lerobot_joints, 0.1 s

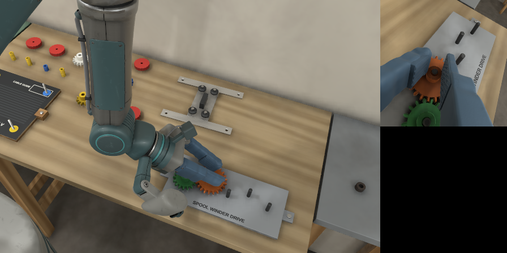R joints 11 51 136 -132 59 7, 451 -243 38, 37 -72 -59, -89 -46 0, 18. Torso joints 264. Camera 84 -362 685, 55 29 -78, 51 -86 4
{"j1.pos": 11.0, "j2.pos": 51.5, "j3.pos": 135.9, "j4.pos": -132.0, "j5.pos": 58.7, "j6.pos": 6.8, "grip.pos": 20, "t1.pos": 264.0}

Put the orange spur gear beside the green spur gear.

{"j1.pos": 11.2, "j2.pos": 51.5, "j3.pos": 135.8, "j4.pos": -132.1, "j5.pos": 58.6, "j6.pos": 6.7, "grip.pos": 37, "t1.pos": 263.9}
